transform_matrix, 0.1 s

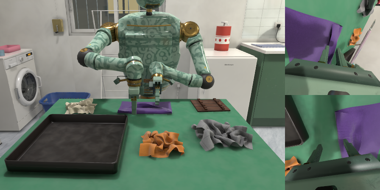R 499 -51 42, -1 -1 -100, -100 -6 1, 69. L 405 58 43, 77 1 -64, 64 2 77, 23. Base. Camera 1461 57 479, -93 -7 -36, -7 100 -1
right matrix: 0.061 -0.998 -0.006 0.499 -0.998 -0.060 -0.015 -0.051 0.015 0.007 -1.000 0.042; gripper: 0.069
left matrix: -0.024 0.643 0.765 0.405 1.000 0.023 0.012 0.058 -0.010 0.765 -0.644 0.043; gripper: 0.023
base: 0.000 0.000 0.000

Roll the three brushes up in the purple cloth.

left matrix: -0.025 0.699 0.715 0.403 1.000 0.024 0.012 0.059 -0.008 0.715 -0.699 0.054; gripper: 0.026
